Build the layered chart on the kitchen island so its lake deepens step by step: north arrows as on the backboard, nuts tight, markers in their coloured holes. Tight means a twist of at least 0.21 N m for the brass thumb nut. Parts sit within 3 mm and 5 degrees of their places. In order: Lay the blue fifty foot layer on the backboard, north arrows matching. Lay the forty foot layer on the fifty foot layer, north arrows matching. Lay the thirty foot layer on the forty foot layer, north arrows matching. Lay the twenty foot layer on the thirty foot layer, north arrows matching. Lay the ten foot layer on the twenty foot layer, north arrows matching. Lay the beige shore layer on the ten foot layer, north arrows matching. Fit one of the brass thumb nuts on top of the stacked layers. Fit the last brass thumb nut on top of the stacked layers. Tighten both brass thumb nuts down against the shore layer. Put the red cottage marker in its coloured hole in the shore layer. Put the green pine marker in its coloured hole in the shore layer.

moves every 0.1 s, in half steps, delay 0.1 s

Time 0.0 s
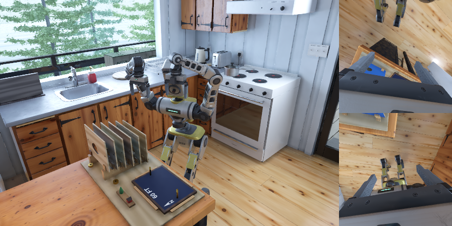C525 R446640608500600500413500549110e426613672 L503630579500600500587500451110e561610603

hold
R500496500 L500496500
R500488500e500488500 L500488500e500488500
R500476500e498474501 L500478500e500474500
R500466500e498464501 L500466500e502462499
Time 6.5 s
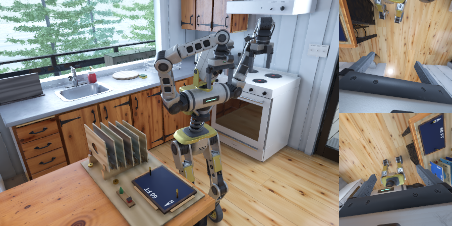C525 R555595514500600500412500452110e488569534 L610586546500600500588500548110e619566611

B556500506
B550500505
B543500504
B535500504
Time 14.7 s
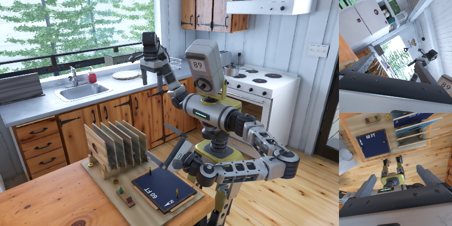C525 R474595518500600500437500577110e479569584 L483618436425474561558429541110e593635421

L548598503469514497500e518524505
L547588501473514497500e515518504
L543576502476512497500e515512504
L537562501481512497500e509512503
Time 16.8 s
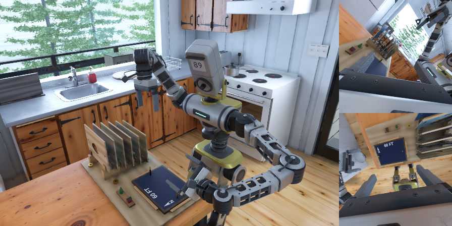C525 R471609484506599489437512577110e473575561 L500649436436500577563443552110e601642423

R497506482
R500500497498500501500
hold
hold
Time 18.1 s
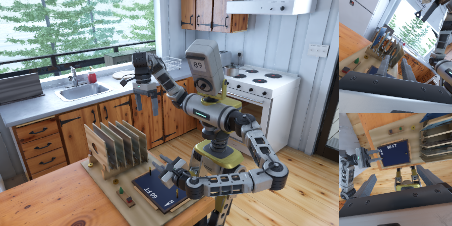C525 R471610480506599488437514576110e473577556 L477652457437500577572465559032e586648421

L406512582482498523500e409520510
L408512581482498523500
L410512580482500523500
L413510578482500520500
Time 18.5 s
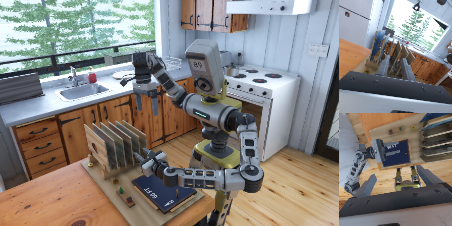C525 R471610480506599488437513576110e473576556 L457654475437500577577486563032e566652423

L419508573485498518500
R500500500 L437506561491498511500
L456504545
L477502523
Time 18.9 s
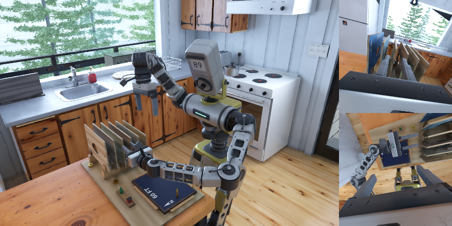C525 R471610480506599488437514576110e473576556 L442656490437500577577500563032e548656431

hold
hold
hold
L500500500
hold
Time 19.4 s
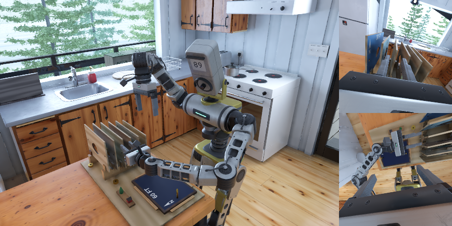C525 R471610480506599488437514576110e473576556 L440656492436500577577500564032e545656432

hold
L491498511
L482498523
L474498533
L472498534e468490517
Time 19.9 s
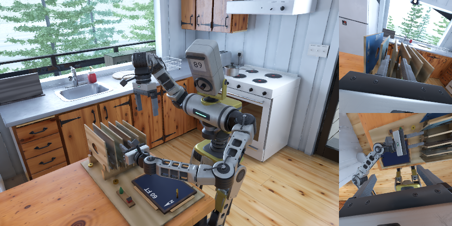C525 R471610480506599488437514576110e473576556 L438656494436500577577500564032e543656434

L473498531
L478498525
L489498515
hold
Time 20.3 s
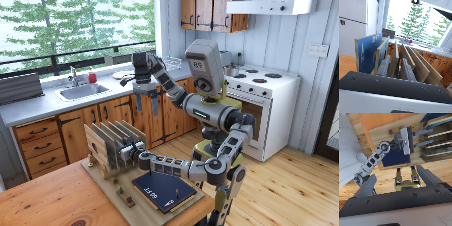C525 R471610480506599488437514576110e473577556 L432655501436500577577500564032e537655438

L500500500
L500500500500500500468
hold
hold
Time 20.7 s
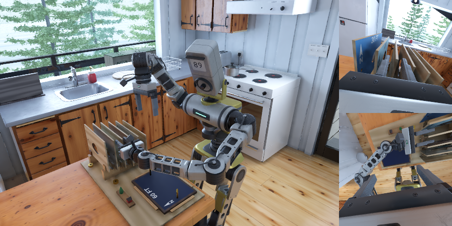C525 R471610480506599488437514576110e473577556 L432655501436500577577500564028e536655438

hold
hold
hold
L500478500
L500454500
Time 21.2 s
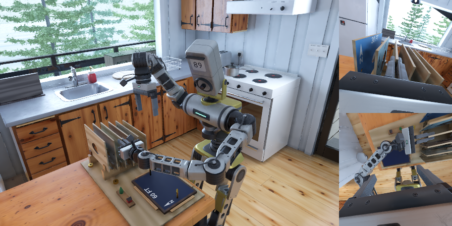C525 R471610480506599488437514576110e473577556 L432655501436500577577500564006e536655438

L500440500
L500446500
L500468500
L500488500
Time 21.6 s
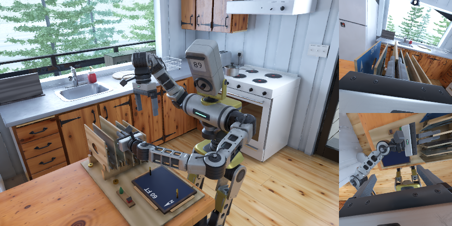C525 R471610480506599488437514576110e473577556 L432644501436501577577500564006e535647437

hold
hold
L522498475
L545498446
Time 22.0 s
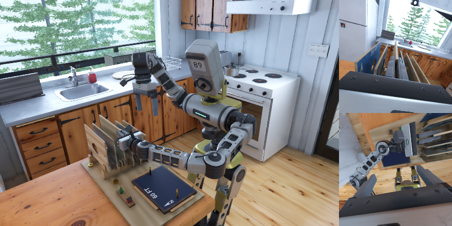C525 R471610480506599488437514576110e473577556 L432643501437500577577500563006e535646436

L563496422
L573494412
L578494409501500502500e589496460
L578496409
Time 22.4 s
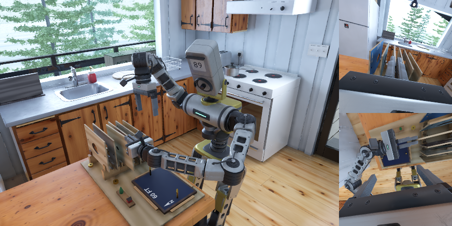C525 R471610480506599488437514576110e473577556 L447642484436500577577500564000e550647428

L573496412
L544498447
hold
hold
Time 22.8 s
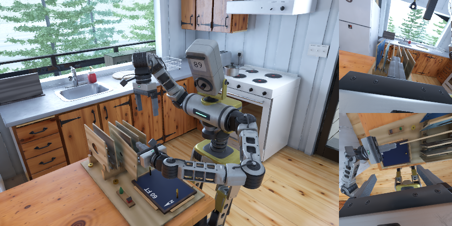C525 R471610480506599488437514576110e473576556 L459642469436500577577500564000e566646423

L498500501
hold
L500502500500500500532
L502520499504500502500
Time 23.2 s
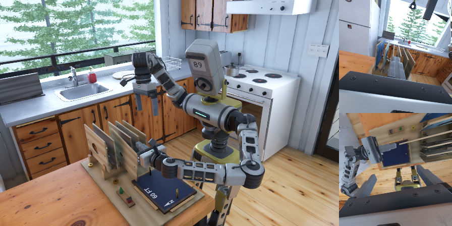C525 R471610480506599488437514576110e473576556 L459642470436500577577500564002e565646423

L503544498507500507500
L504562495511500509500
L504572495514498510500
L504570495514498510500
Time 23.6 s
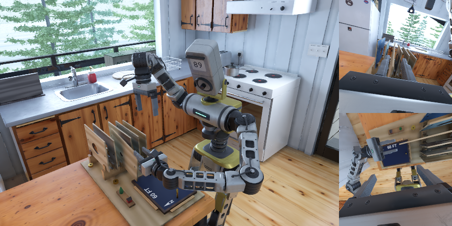C525 R471610480506599488437514576110e473576556 L459652469436492577577500564032e566654424

L504562495511500509500
L503538498507500507500
L502514499
hold
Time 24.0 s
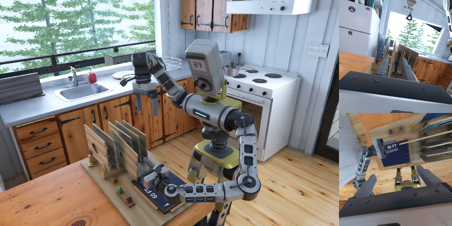C525 R471610480506599488437514576110e473576556 L460663468437482575577500564032e567666428

hold
hold
L485496518
L469492536
L463492545e462498509
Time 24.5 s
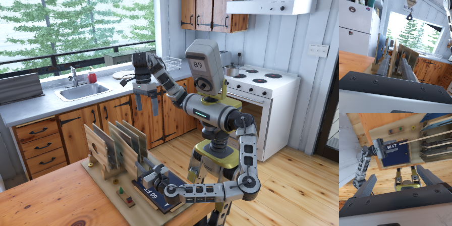C525 R471610480506599488437514576110e473576556 L459662469437482575576500564032e566667428

L467492540501500502500e465498510
L482494523
L494498509500500500500
L500500500
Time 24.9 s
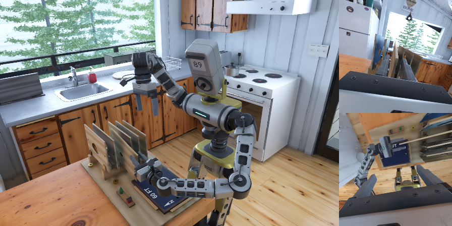C525 R471610480506599488437514576110e473576556 L452661477437481575577500564032e559667430

L500500500500500500468
hold
hold
hold
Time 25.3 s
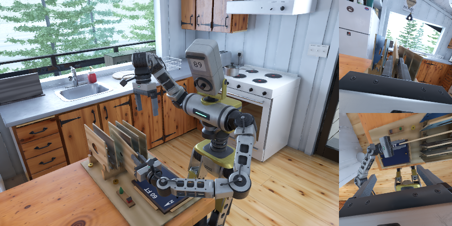C525 R471610480506599488437514576110e473576556 L452661477437482575577500564005e559667430

hold
hold
L500480500495500496500
L498458501490500492500
L498442501488500489500
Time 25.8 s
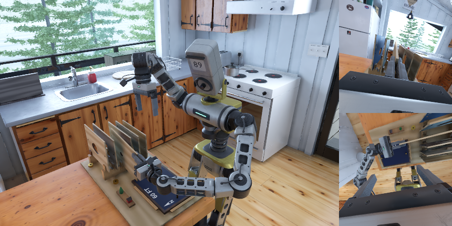C525 R471610480506599488437514576110e473576556 L452658477436485576577500564006e559665430

L500440503488502489500
L498442501489502491500
L498452501491500491500
L498470501
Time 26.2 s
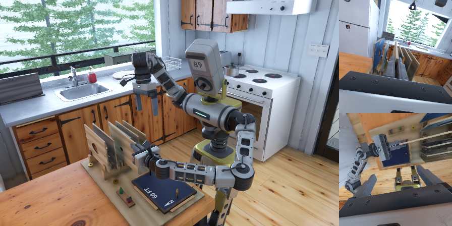C525 R471610480506599488437514576110e473576556 L452646478436498577577500564006e558651425

hold
L500498500501500502500
hold
L504500495
L518498477
